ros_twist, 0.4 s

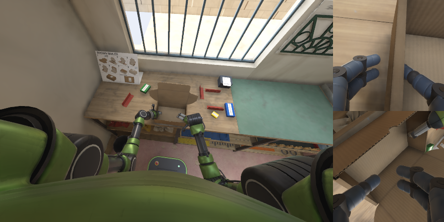R 470 -60 150, 50 50 -70, 19 73 66, 23, tips 0 -21 145, 12 19 147, -12 19 146. L 558 164 35, 62 0 -78, 1 -100 1, 25, tips 0 21 145, 12 -20 147, -12 -21 147. Base. Camera 97 8 948, 46 6 -88, 12 -99 0

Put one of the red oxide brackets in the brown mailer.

right_twist: {linear: {x: 0.000, y: 0.000, z: 0.000}, angular: {x: 0.00, y: 0.00, z: 0.00}}
right_gripper: {position: 0.024}
right_thumb: {thumb_x: 0.000, thumb_y: 0.000, thumb_z: 0.000}
right_index: {index_x: 0.000, index_y: 0.000, index_z: 0.000}
right_middle: {middle_x: 0.000, middle_y: 0.000, middle_z: 0.000}
left_twist: {linear: {x: -0.022, y: -0.002, z: 0.145}, angular: {x: 0.00, y: 0.00, z: 0.00}}
left_gripper: {position: 0.026}
left_thumb: {thumb_x: 0.000, thumb_y: 0.000, thumb_z: 0.000}
left_index: {index_x: 0.000, index_y: 0.000, index_z: 0.000}
left_middle: {middle_x: 0.000, middle_y: 0.000, middle_z: 0.000}
cmd_vel: {linear: {x: 0.000, y: 0.000}, angular: {z: 0.000}}
